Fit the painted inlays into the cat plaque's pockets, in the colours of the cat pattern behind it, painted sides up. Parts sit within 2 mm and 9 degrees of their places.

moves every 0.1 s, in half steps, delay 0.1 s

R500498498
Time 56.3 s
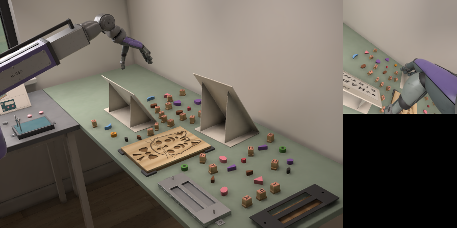C525 R453645700500600500589500545093t515490622i521603619m504605623r487605619l472601598e409600670

R500494498
R500480498e500482500
R499464496e500468500
R499456496e500458500
R500454498e500456500
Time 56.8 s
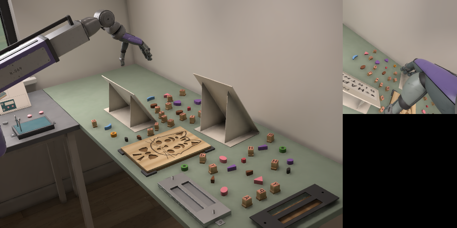C525 R453638700500600500589500545093t515490622i521603619m504605623r487605619l472601598e409595670

R500458498e500460500
R500464498e498464500
R499464496e498464500
R500458498e500460500
R500462498e500462500
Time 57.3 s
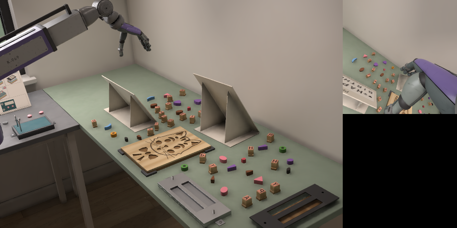C525 R453628700500600500590500545093t515490622i521603619m504605623r487605619l472601598e409584670

R500464498e500464500
R499470496e498470500
R499482496
hold
hold
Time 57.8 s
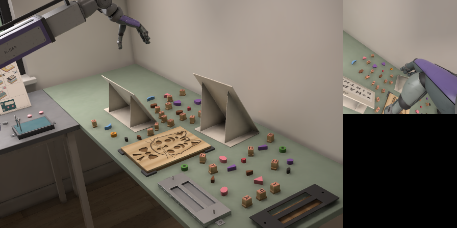C525 R453623700500600500589500545093t515490622i521603619m504605623r487605619l472601598e409579670

B501501500
R498498499 B503504500
B504506500
hold
B501502500
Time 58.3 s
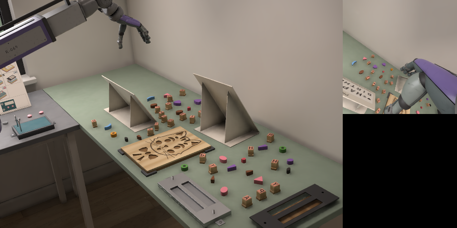C525 R453623702500600500589500545093t515490622i521603619m504605623r487605619l472601598e409579673

hold
B501502500
B501503500
R500498498 B502504500
B503504500
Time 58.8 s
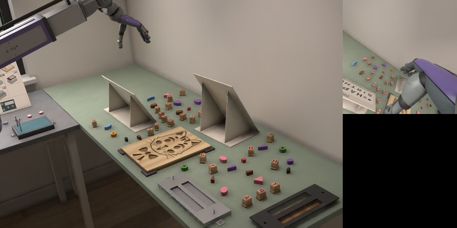C525 R453623703500600500589500545093t515490622i521603619m504605623r487605619l472601598e409579674

B503505500
B503506500
B504506500
B504507500
B504507500
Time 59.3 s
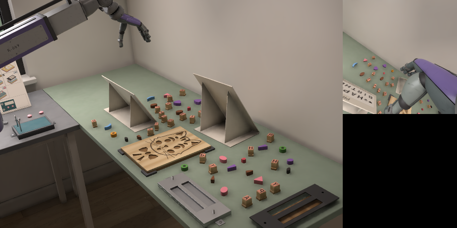C525 R453623707500600500589500545093t515490622i521603619m504605623r487605619l472601598e409578678

B505508500
B505508500
B505509500
B505509500
B506509500
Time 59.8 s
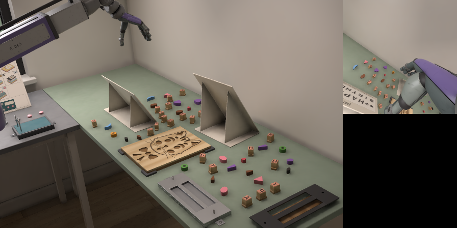C525 R453623712500600500589500545093t515490622i521603619m504605623r487605619l472601598e410578683

B506509500
B505509500
B505510500
B506510500
B506509500
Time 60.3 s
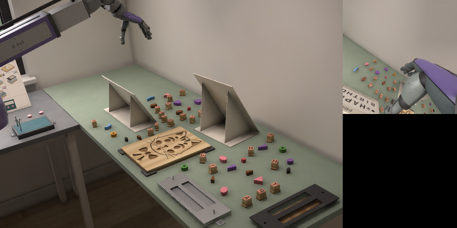C525 R454622718500600500589500545093t515490622i521603619m504605623r487605619l472601598e410578689

B505508500
B505509500
B505509500
B505508500
B504507500
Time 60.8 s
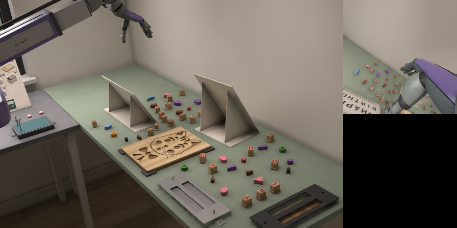C525 R454623723500600500589500545093t515490622i521603619m504605623r487605619l472601598e411578694

B504506500
B504506500
B503506500
B503505500
B503504500
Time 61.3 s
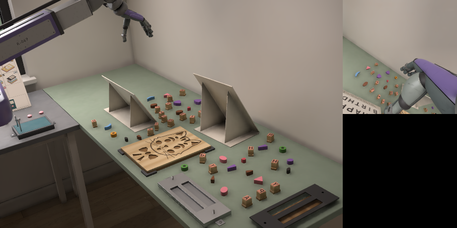C525 R454623727500600500589500545093t515490622i521603619m504605623r487605619l472601598e411578698

B502503500
B501503500
hold
hold
hold
